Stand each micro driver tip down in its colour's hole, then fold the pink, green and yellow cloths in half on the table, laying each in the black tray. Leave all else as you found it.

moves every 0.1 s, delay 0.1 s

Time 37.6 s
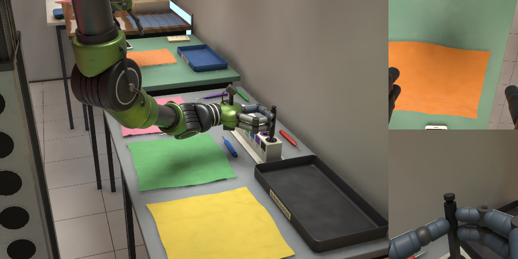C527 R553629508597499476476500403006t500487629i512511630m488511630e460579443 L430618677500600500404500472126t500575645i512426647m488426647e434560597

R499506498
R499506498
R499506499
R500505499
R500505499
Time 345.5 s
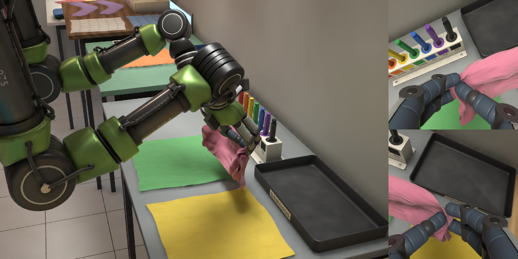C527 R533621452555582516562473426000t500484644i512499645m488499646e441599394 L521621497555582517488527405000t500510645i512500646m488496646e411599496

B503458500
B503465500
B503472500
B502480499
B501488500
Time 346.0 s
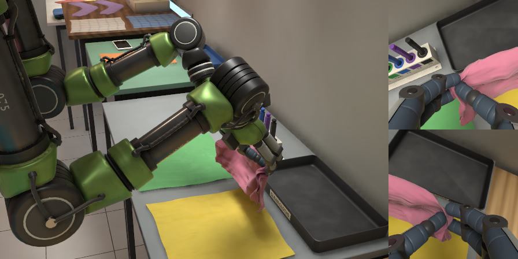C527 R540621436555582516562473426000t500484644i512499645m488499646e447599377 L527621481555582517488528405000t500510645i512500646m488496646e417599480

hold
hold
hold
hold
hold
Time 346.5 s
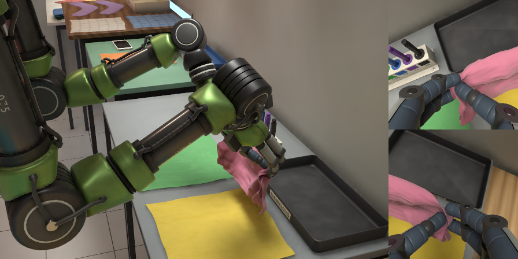C527 R540620436555582516562473426000t500484644i512499645m488499646e447599377 L527621481555582516488527404000t500510645i512500646m488496646e417599479

hold
hold
hold
hold
hold
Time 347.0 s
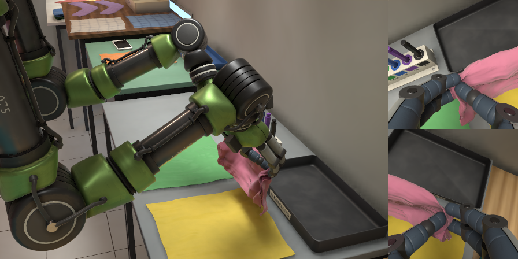C527 R540621435555582516562473426000t500484644i512499645m488499646e447599377 L527621480555582517488527405000t500510645i512500646m488496646e418599479

R502499499 L502499499
R507499498 L506499498
R513498497 L512498497
R517498496 L517498496
R521498496 L522498496500500501500
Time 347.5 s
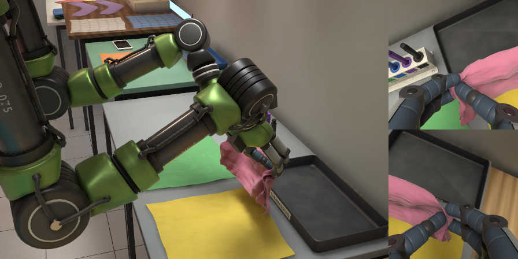C527 R543620435555582516562473426000t500484644i512499645m488499646e450599378 L531621480555582517488527405000t500510645i512500646m488496646e421598479

R524498496500500501500 L524498496
R526499497 L526499496
R527500497499499501500 L526499497
R527501498 L527500498
R527502499 L526502499500501501500
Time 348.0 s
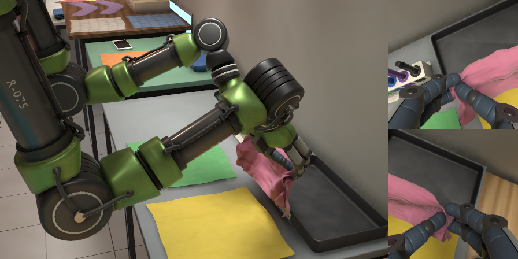C527 R554620433554583516563473427000t500484644i512499645m488499646e459597380 L541621478554582517488527405000t500510645i512500646m488496646e431596479

R526505500 L525506500
R524509501499500501500 L524509500
R522513501 L522513501500500501500
R518517502499499501500 L518517502
R514519502 L514519502500500501500
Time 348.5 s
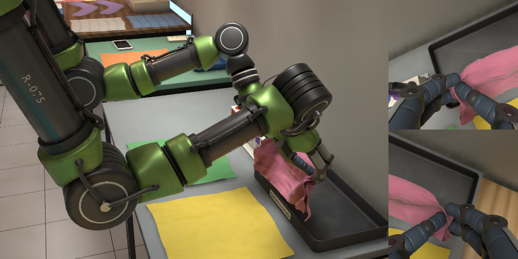C527 R564625434553583516563473427000t500484644i512499645m488499646e467594383 L551625479553583516487527405000t500510645i512500646m488496646e440593480

R509520502 L509519502
R505517501 L505517502
R502514500500500500500 L502514501
R500508500
hold
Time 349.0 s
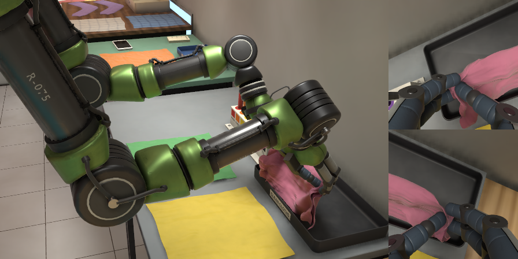C527 R567631434552584516564473428000t500484644i512499645m488499646e468594383 L554632479552584516487527405000t500510645i512500646m488496646e441593480

hold
R499500500 L499500500
hold
hold
hold
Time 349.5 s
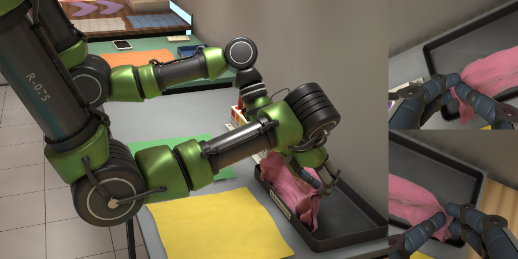C527 R567632434553584516564473428000t500484644i512499645m488499646e468594383 L554632479553584516487527405000t500510645i512500646m488496646e441593480

hold
hold
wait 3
R502502501500500501500 L502502501499500501500
R505504502 L505505502
R510509503499500502500 L510509504499501502500
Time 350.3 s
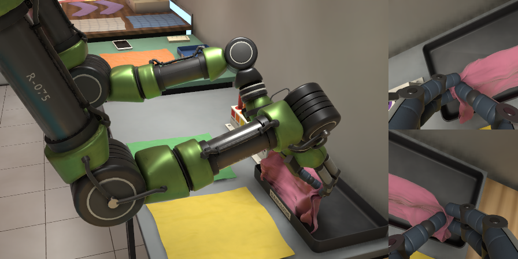C527 R567632434552584516564474428000t500484644i512499645m488499646e469594383 L554632479552584516487526404000t500510645i512500646m488496646e442592480

R514512504 L515513505500501502500
R517515505499499502500 L518516506500501502500
R518518505499499502500 L519519506500500503500
R519518506499499502500 L520519507499500503500
R519519506499500503500 L519519507
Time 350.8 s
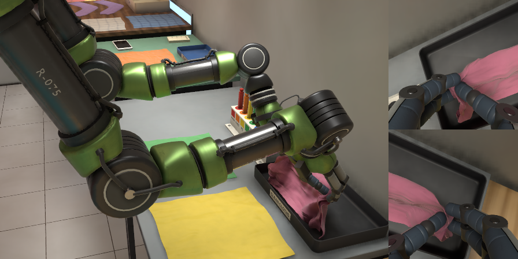C527 R573638436550585515565475429000t500484644i512499645m488499646e477590386 L561639481549586515485525404000t500510645i512500646m488496646e451588482

R518518506 L518519506499500502500
R517518505499500502500 L517519506499501502500
R516517505499500502500 L516517505500501502500
R515517504499499502500 L514516505500501502500
R514516504499499502500 L513515504500500502500
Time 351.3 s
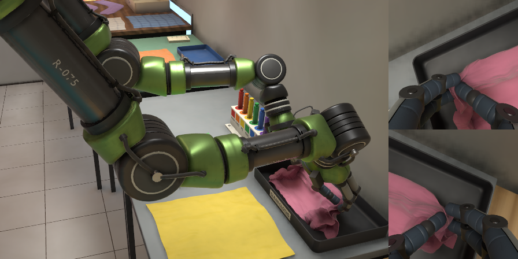C527 R581646439547587514566476429000t500484644i512499645m488499646e486585389 L568646484547587514483524404000t500510645i512500646m488496646e460582484

R513515504 L512515504499500502500
R512514504499500502500 L511514504499500502500
R511513503 L509512504
R509511503 L508510503500500501500
R507509502500500501500 L506508502500500501500
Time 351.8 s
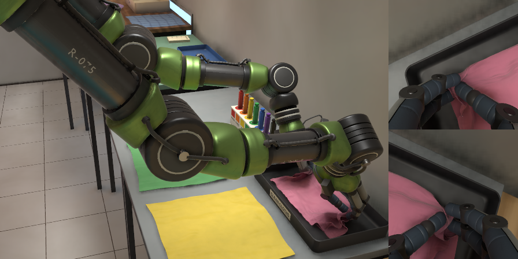C527 R586652440544589513567477430000t500484644i512499645m488499646e494578392 L573653486544589513483523404000t500510645i512500646m488496646e469575485

R505507502 L504506502
R503505501 L502504501
hold
hold
hold
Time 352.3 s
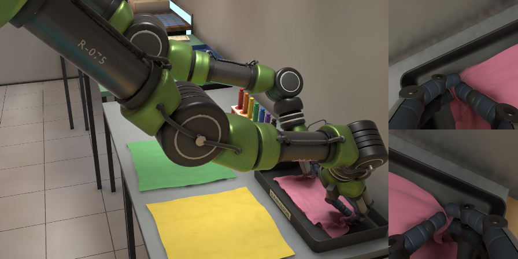C527 R588655441543589513568477430000t500484644i512499645m488499646e498575393 L575655486543589513482522404000t500510645i512500646m488496646e473570486

R499499499
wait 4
L498498500
R498498500
hold
hold
hold
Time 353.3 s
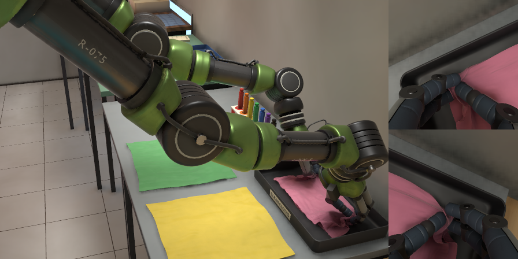C527 R588655441543589513568477430000t500484644i512499645m488499646e498575393 L575655486543589513482522404000t500510645i512500646m488496646e473570486

R499499499m500492496 L498498501t500489495i500509495
R500498498t500506498i500500499m500500498 L498497502t500495497i500502498m500502498
R501498497t500498500i500514501m500514501 L498497503t500505500i500488500m500490500
R501497497t500493501i500521501m500520501 L499497503t500513501i500478501m500482501
R501497497t500491502i500522501m500523501 L499497503t500514502i500477501m500481501
R501497497i500514501m500515501 L499497503t500509501i500486501m500488501
